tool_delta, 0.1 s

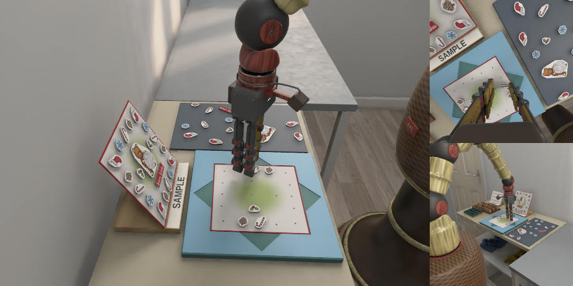R 73 440 498, 0 100 0, 51 0 86, 37. Camera 495, 0 63 78, 100 0 0

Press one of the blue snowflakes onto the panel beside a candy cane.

R530538492501500488495
